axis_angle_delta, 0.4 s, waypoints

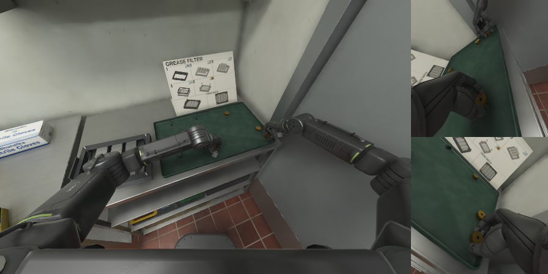R 597 -327 19, 0 0 -100, 94 34 0, 20, tips 13 22 104, 20 54 106, 5 54 105, -8 34 54, -18 33 49. L 508 -45 19, 0 0 -100, -77 64 0, 19, tips 13 -24 104, 21 -56 106, 5 -56 105, -8 -34 53, -18 -32 48. Base. Head 0 50. Camera 131 -2 574, 63 0 -77, 0 -100 0

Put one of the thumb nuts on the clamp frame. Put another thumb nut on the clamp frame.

right position: -0.1 0.1 0.9; gripper: 0.4; thumb: 0.1 1.8 -0.5; index: -0.1 -1.0 -0.3; middle: 0.0 -1.0 -0.4; ring: 0.0 0.0 -0.3; little: 0.0 0.0 -0.3
left position: 0.0 0.0 0.9; gripper: 0.4; thumb: 0.2 -1.8 -0.6; index: -0.2 1.1 -0.3; middle: 0.0 0.9 -0.3; ring: 0.0 0.0 -0.2; little: 0.1 0.0 -0.3
base: 0.0 0.0 0.0
